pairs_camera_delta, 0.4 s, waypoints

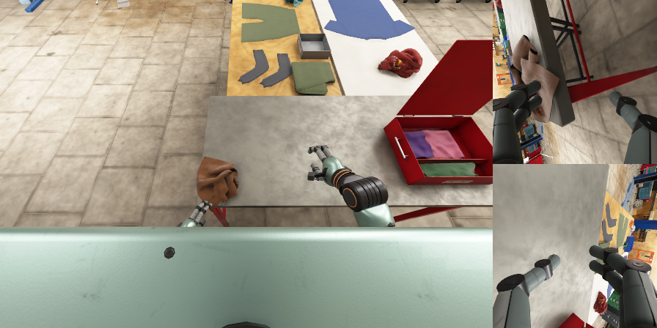R 240 -18 644, -16 -38 91, -14 -91 -40, 40, tips 0 -29 145, 12 28 147, -12 28 146. L -178 214 784, 40 -35 85, -29 83 48, 95, tips 0 58 146, 12 -54 146, -12 -55 146. Base. Head 0 63. Camera 1638, 0 -45 -89

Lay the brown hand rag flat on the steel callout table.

R: position x=+0 y=+0 z=+0 grip=-1 thumb thumb_x=+0 thumb_y=+0 thumb_z=+0 index index_x=+0 index_y=+0 index_z=+0 middle middle_x=+0 middle_y=+0 middle_z=+0 | L: position x=+5 y=-6 z=+0 rotation rx=+2.3 ry=-0.9 rz=-3.9 grip=-13 thumb thumb_x=+0 thumb_y=-6 thumb_z=+0 index index_x=+0 index_y=+6 index_z=+0 middle middle_x=+0 middle_y=+6 middle_z=+0 | base forward=+0 left=+0 turn_left=+0.0 | head pan=-0.1 tilt=-0.1
